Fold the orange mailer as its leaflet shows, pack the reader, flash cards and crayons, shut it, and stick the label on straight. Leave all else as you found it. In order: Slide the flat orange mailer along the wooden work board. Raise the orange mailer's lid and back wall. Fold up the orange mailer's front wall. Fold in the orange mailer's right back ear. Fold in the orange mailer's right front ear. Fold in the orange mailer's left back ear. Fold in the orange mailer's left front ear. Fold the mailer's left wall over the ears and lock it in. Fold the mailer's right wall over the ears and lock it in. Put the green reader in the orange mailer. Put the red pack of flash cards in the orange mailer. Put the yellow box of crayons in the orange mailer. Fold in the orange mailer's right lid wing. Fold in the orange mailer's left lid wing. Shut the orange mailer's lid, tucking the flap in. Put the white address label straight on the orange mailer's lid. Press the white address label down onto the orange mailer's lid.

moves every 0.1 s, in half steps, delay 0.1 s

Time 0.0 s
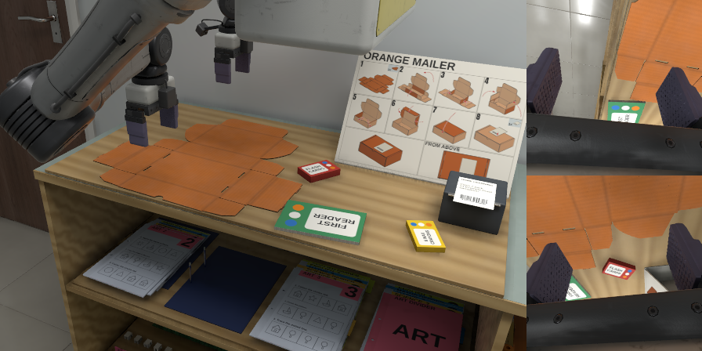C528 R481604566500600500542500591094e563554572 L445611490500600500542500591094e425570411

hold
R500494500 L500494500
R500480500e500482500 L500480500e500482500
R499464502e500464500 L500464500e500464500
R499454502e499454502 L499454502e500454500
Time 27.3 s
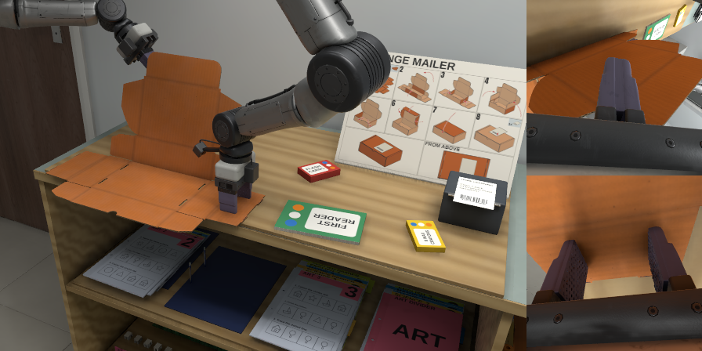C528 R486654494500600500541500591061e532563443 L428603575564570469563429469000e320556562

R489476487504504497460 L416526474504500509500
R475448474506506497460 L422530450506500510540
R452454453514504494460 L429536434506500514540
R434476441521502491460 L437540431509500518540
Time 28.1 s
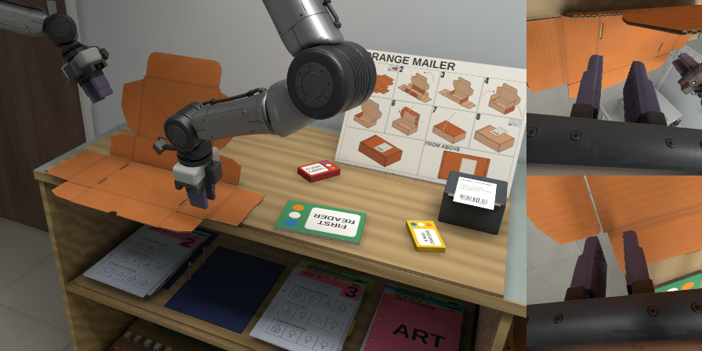C528 R465643476511597521542476587012e518561423 L399618551546586478577449463033e303548546

R423486435524500488500e436498453 L507542434513500527540
R429488441523500490500e438498459 L538540445513500527540
R456492463514500494500 L564536455513500527539
L577536461513500527500
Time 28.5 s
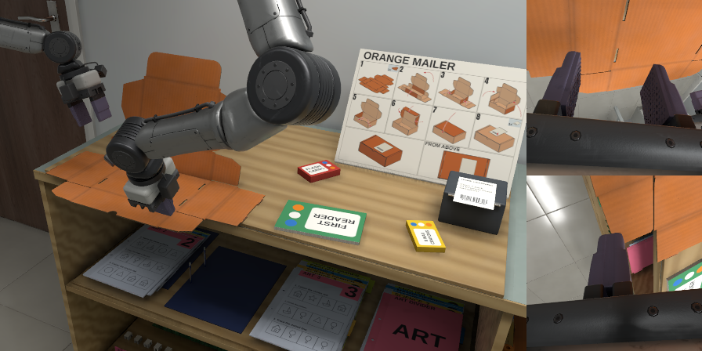C528 R448640462518591538540458582000e506561414 L404628535525596488587472458073e314563534

L584534465515500528500
L578532466513500527500
L546518477508500515500
L514506494
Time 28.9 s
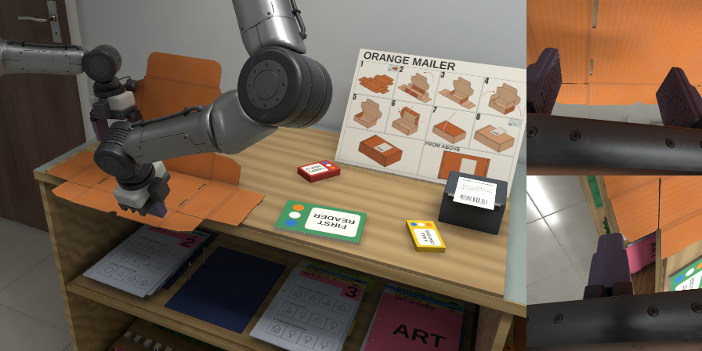C528 R449640462519591538539458582000e506561414 L420634529508600496590491457094e335577526

hold
L497500501
hold
hold
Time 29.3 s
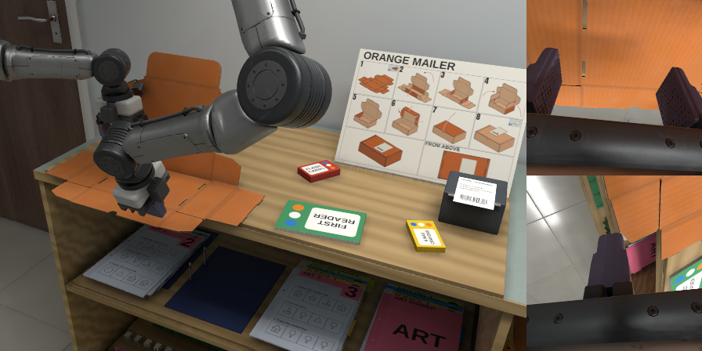C528 R449640462518591538540458582000e506561414 L420634529508600497590491457094e335577526

hold
R501502498
hold
hold
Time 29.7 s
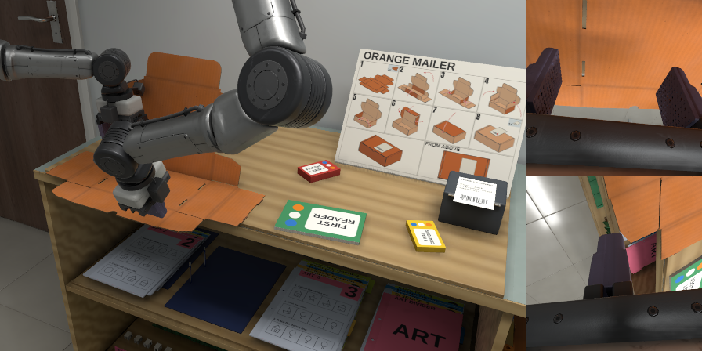C528 R449641462518591538540458582000e506561414 L420634529508600497590491457094e335577526

hold
R470520514512500495500 L507528495502500505500
R441540528523500490500 L517554489503500508500
R427544532527498487500 L518562487503500508500
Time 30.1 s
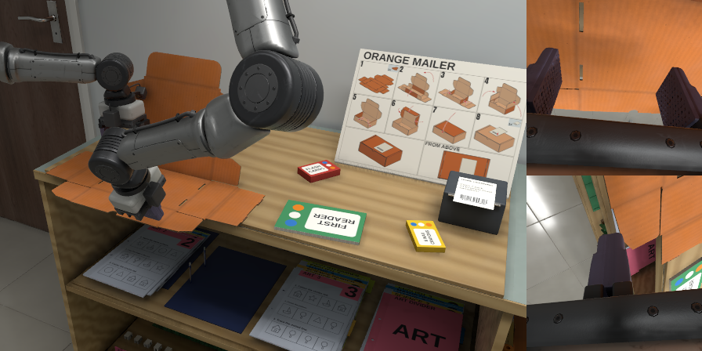C528 R440646466523585548537447576000e498565416 L422642527504600498590495457094e339578525

R434542531524498488500 L516560490504500509500
R449540530518500491500 L515552492
R464536526512500495500 L513542493503500504500
R475532523 L506532497e517504502
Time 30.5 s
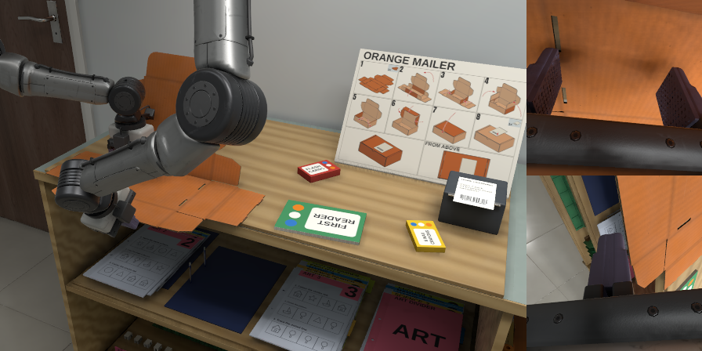C528 R431654472527577558533436569000e482572423 L424652526500600500590500457094e347581522

R486528522 L503524499
R500518527500500500500 L499512502
R511504526
R510480519e520502501
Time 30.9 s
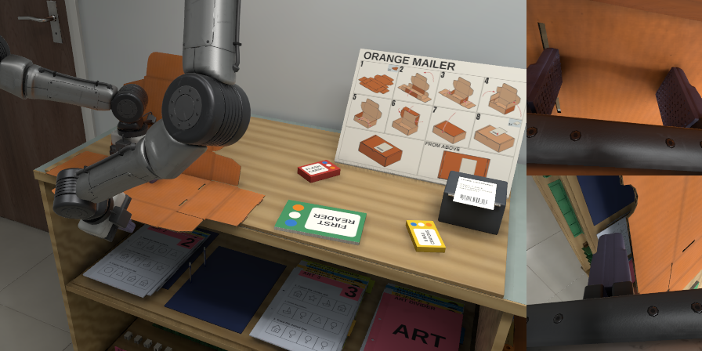C528 R430657477528577558533436569000e479574427 L425654525500600500590500457094e348581523

R507460513
R509452518 L497512501
R513454527
R516458535 L497512501500500500500
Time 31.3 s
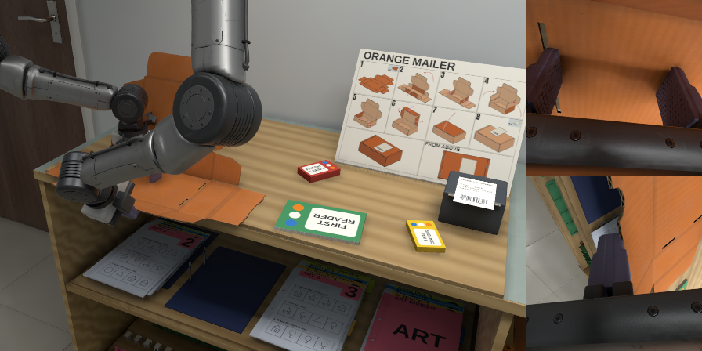C528 R432648480527577558533436570000e484572424 L425654526500600500590500457094e348581523

R518464543
R522472550
R523480550
R526488554
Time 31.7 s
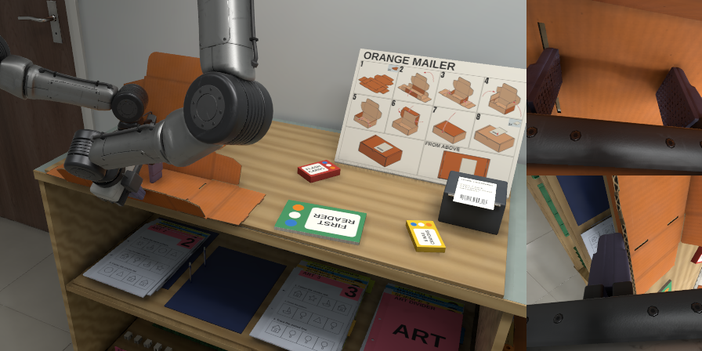C528 R435642488527577558533436570000e487572425 L425654526500600500590500457094e348581523

R526498554
R526510550
R525520547
R523530543e507516535
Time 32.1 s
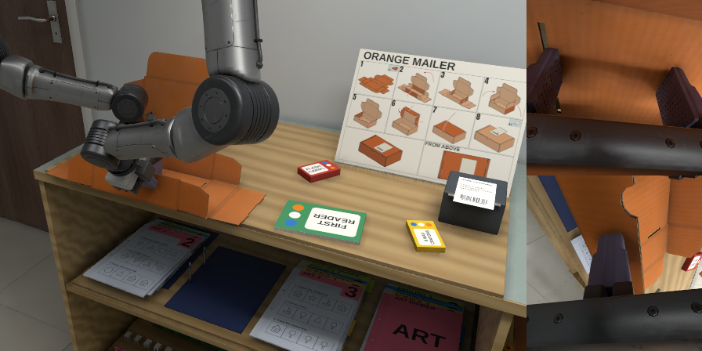C528 R440644498527576559533436569000e489575430 L425654526500600500590500457094e348581523

R520532535
R512522520
hold
hold
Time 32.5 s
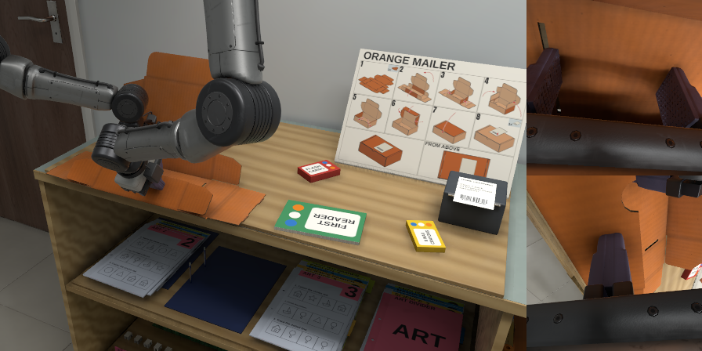C528 R441647502527576559533436569000e490576433 L425654526500600500590500457094e348581523

hold
R509510509
hold
hold
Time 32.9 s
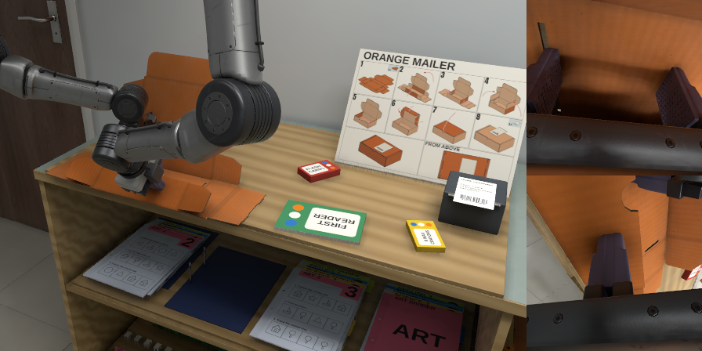C528 R441647502527577558533436569000e490576433 L425654526500600500590500457094e348581523

hold
hold
R507506504
R497490485
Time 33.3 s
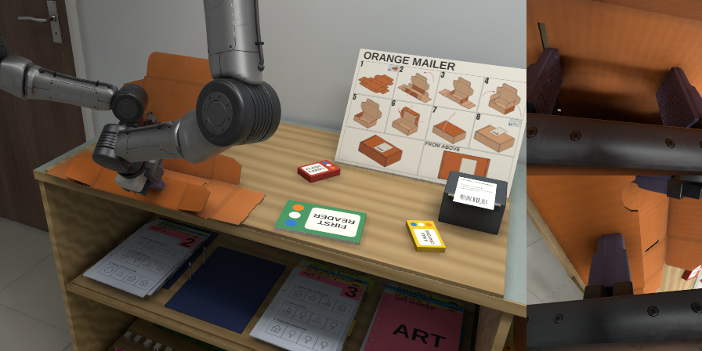C528 R441647501527577558533436569000e490576433 L425654526500600500590500457094e348581523

R487472464
R477474445
R473484439
R481492441498500504500
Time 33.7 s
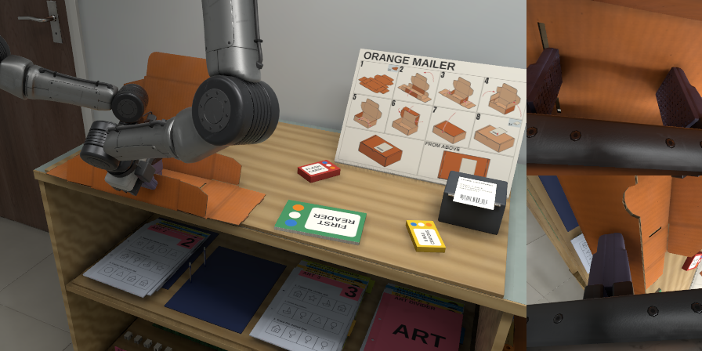C528 R437642492528576558533436569000e488573426 L425654526500600500590500457094e348581523

R493496444495498509500
R521484443486492522500e566470473
R546466443478486534500e613454473
R563460449475486539500e631446482
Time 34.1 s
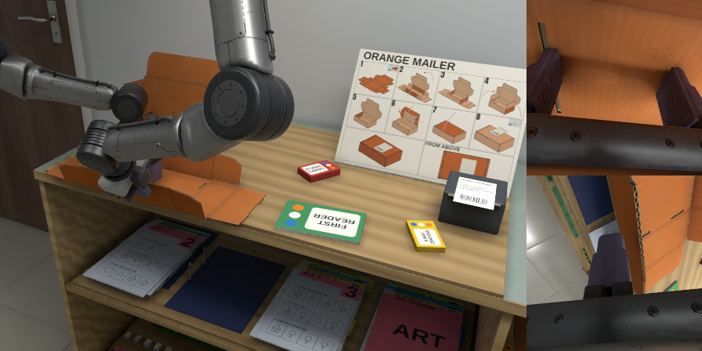C528 R442637478508587549539452579000e501566420 L425654526500600500590500457094e348581523

R565466462474488536500
R573474486475490530500
R580484506477494526500
R586494522478498520500
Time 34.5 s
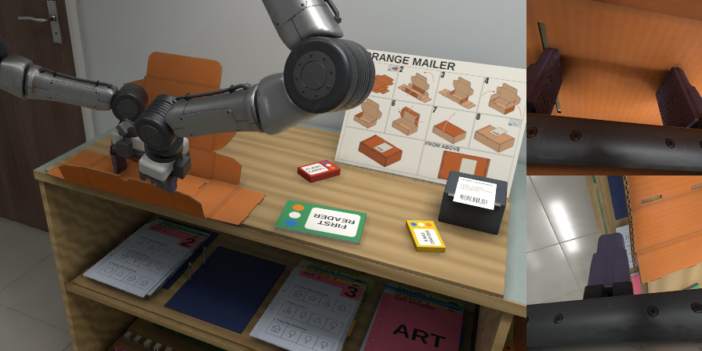C528 R459632476485593533542476587000e527555423 L425654526500600500590500457094e348581523

R589498533477498518500
R588502539480498517500
R586504543481500515500
R577510547484500514500
